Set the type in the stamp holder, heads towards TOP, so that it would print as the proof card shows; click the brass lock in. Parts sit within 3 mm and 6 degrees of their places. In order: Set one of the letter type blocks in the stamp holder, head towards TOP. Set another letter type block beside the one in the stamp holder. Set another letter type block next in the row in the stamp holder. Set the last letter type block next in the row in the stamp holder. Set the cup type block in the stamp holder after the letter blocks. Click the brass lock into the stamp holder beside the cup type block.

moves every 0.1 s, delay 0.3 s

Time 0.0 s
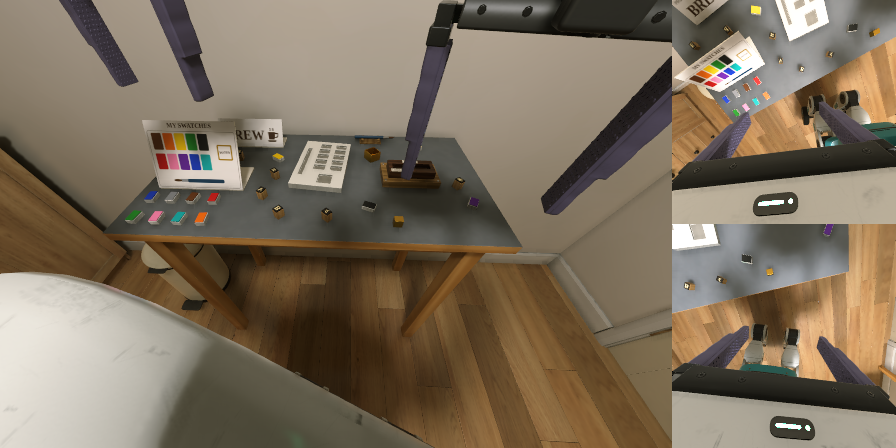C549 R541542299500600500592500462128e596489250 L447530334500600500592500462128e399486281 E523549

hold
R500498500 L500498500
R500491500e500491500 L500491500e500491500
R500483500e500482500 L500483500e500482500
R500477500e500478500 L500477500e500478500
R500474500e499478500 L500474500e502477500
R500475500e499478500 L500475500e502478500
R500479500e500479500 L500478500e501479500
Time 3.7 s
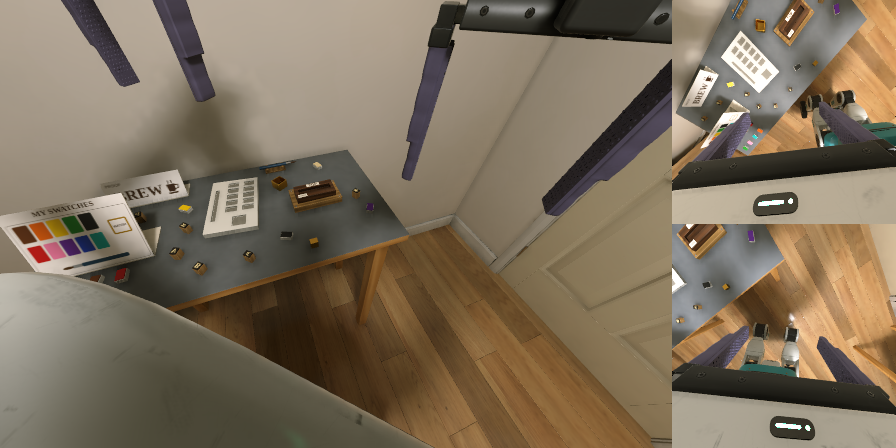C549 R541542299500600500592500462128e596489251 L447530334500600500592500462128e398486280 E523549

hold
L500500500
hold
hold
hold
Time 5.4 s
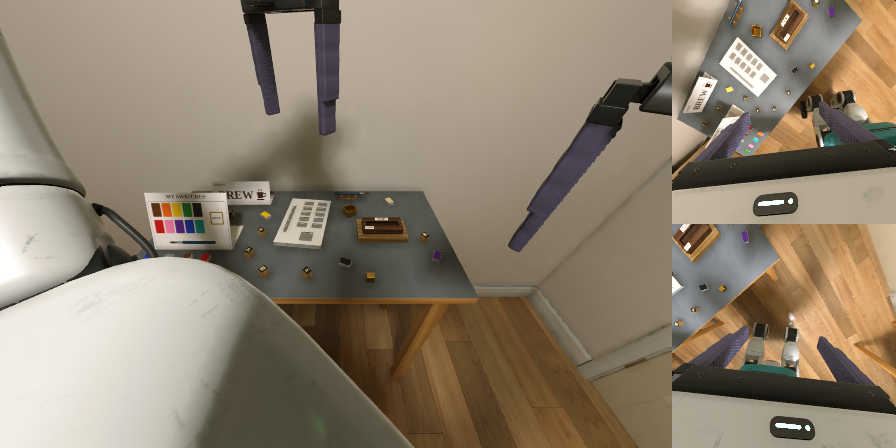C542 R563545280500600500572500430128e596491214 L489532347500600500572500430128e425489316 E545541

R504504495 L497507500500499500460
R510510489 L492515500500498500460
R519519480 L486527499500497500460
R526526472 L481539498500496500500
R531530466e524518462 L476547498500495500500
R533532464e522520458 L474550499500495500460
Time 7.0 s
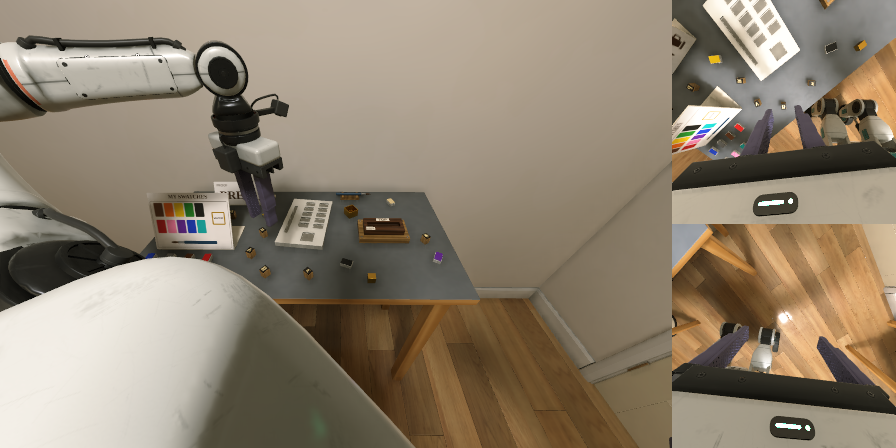C542 R597578243500600501571501430128e616515172 L463584346500600500584500445040e397516311 E545541

R504504496 L494523495500467500500
L501514494500460500500
L505509493500456500500
L507508493500454500500
L506507493500454500500
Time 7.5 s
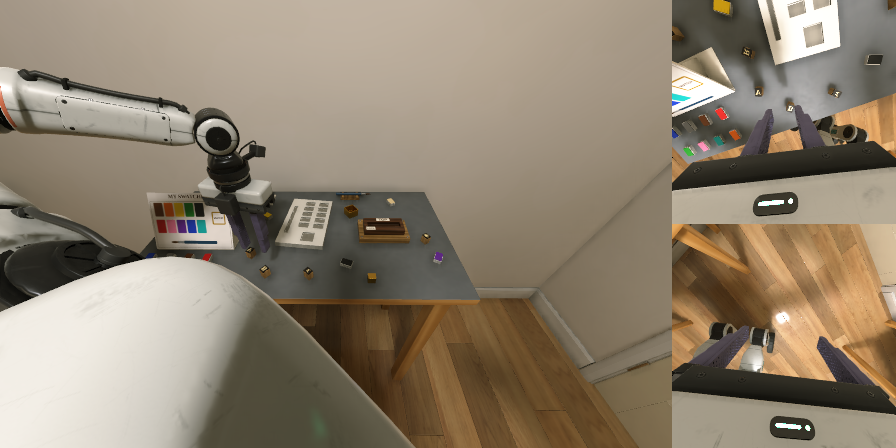C542 R604585235500600500571500430128e616523161 L456603343500600500599500486040e396511305 E545541

L505509493500457500500
L505511495500464500500
L504511497500474500500
L502509498500486499500
L500506499500494499500
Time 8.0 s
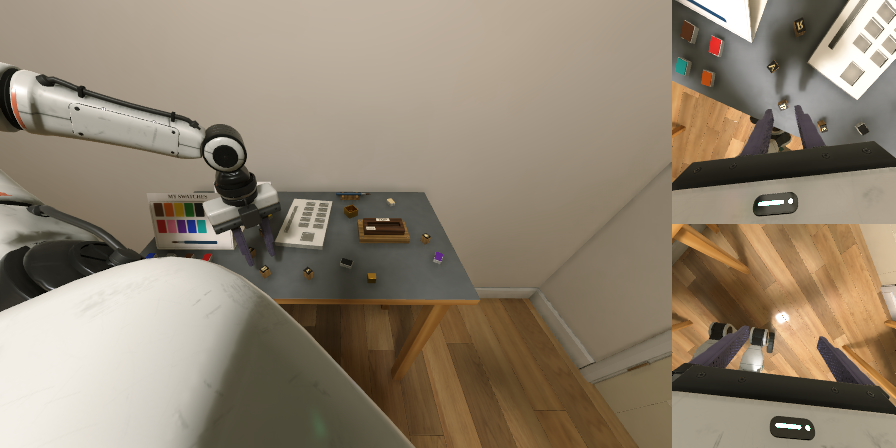C542 R604585236500600500571500430128e616522162 L459608340500600500577500564040e398509308 E545541

hold
hold
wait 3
L500504500
L500509499
L500515499
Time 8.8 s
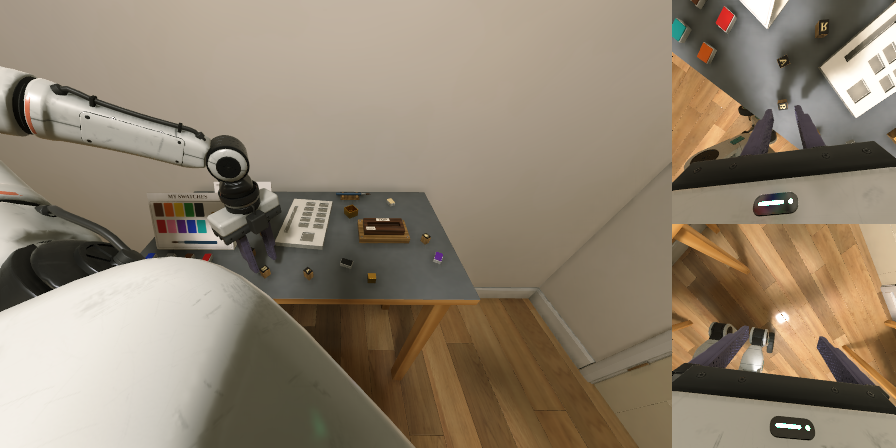C542 R604585236500600500571500430128e616522162 L460611339500600500563500578040e399510309 E545541

L500518500
L499515500
L499510500
L500505499
L500502500
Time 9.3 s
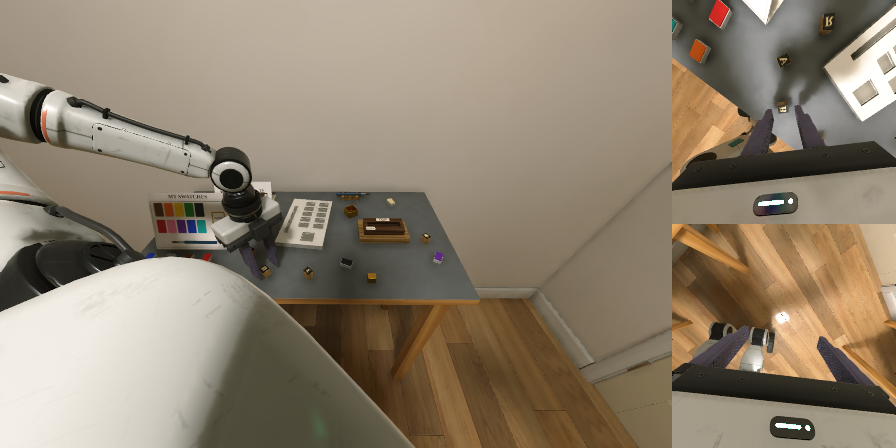C542 R604585236500600500571500430128e616522162 L460618339500600500563500578040e400513313 E545541

hold
hold
L500500499499500500460
hold
hold
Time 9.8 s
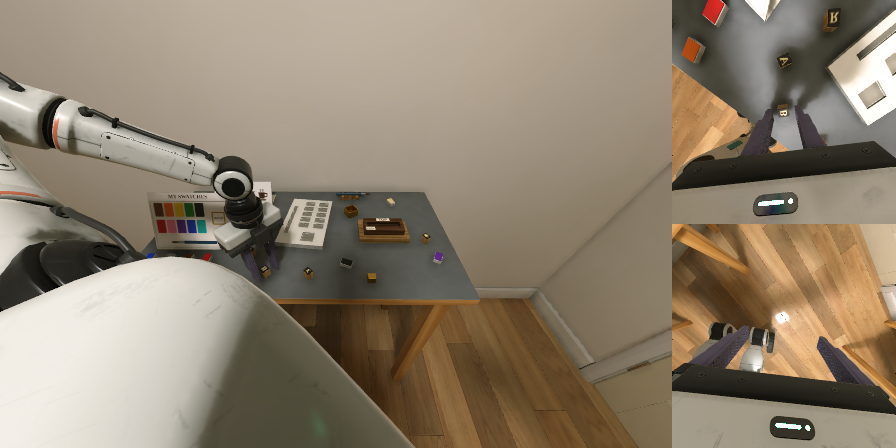C542 R604585236500600500571500430128e616522162 L459620339500600500563500577040e400513313 E545541

hold
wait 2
L500499501
L501495501
L502488501501503500500
L508477504501511500500
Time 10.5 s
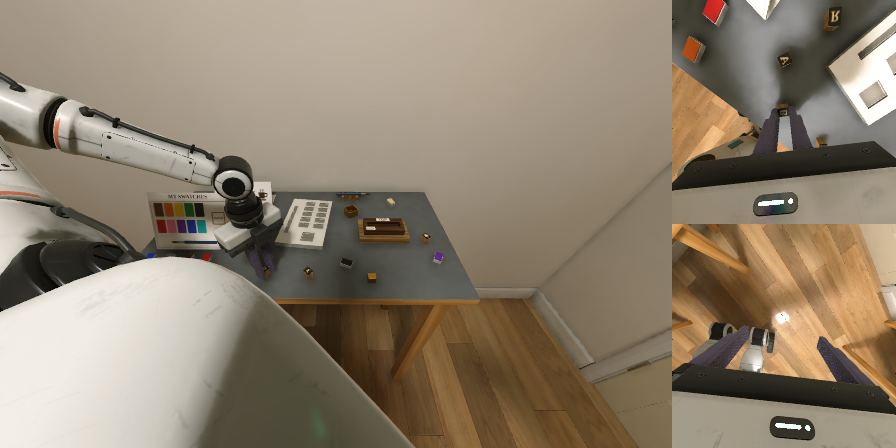C542 R604585236500600500571500430128e616522162 L460620338500600499563500577019e400513314 E545541

L516467508500519500500
L528464513499529501500
R500500500 L536468516500536501500e508545532
L534480516500533500500
L529491514500525500500
